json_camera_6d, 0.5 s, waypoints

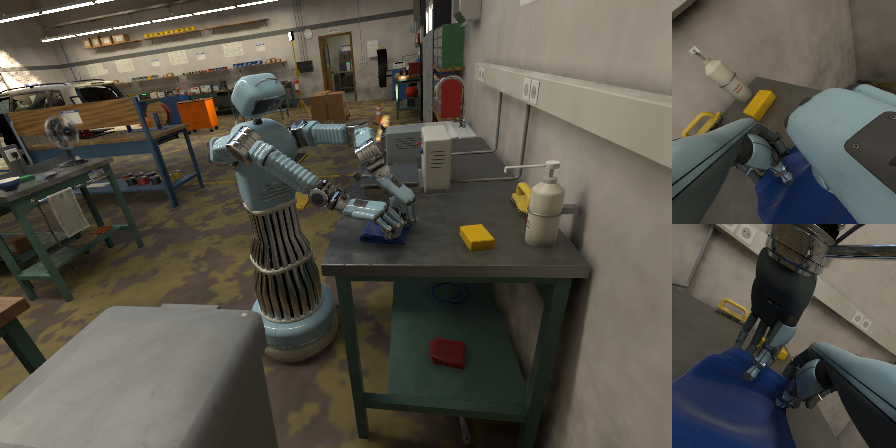R 170 24 1046, 41 80 44, 83 -13 -54, 0, tips 15 79 126, 22 94 127, 6 93 127, -11 91 122, -28 92 106. L 200 -4 1088, -17 81 56, -87 -39 30, 0, tips 16 -78 125, 24 -94 128, 8 -95 128, -11 -90 122, -28 -93 106. Camera 1417, -12 -89 -44
{"right": {"position": [0.170, 0.024, 1.046], "rotation": [0.377, -0.583, 0.720, 0.832, -0.128, -0.540], "gripper": 0.000, "thumb": [0.015, 0.079, 0.126], "index": [0.022, 0.094, 0.127], "middle": [0.006, 0.093, 0.127], "ring": [-0.011, 0.091, 0.122], "little": [-0.028, 0.092, 0.106]}, "left": {"position": [0.200, -0.004, 1.088], "rotation": [-0.462, 0.440, -0.770, -0.870, -0.395, 0.297], "gripper": 0.000, "thumb": [0.016, -0.078, 0.125], "index": [0.024, -0.094, 0.128], "middle": [0.008, -0.095, 0.128], "ring": [-0.011, -0.090, 0.122], "little": [-0.028, -0.093, 0.106]}}

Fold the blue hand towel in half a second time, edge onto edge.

{"right": {"position": [0.174, 0.021, 1.043], "rotation": [0.377, -0.583, 0.720, 0.832, -0.128, -0.539], "gripper": 0.034, "thumb": [0.017, 0.064, 0.126], "index": [0.025, 0.116, 0.127], "middle": [0.006, 0.116, 0.127], "ring": [-0.011, 0.109, 0.123], "little": [-0.027, 0.116, 0.106]}, "left": {"position": [0.204, -0.004, 1.087], "rotation": [-0.462, 0.440, -0.770, -0.869, -0.395, 0.296], "gripper": 0.033, "thumb": [0.016, -0.063, 0.126], "index": [0.025, -0.116, 0.127], "middle": [0.006, -0.116, 0.127], "ring": [-0.011, -0.109, 0.123], "little": [-0.028, -0.116, 0.106]}}
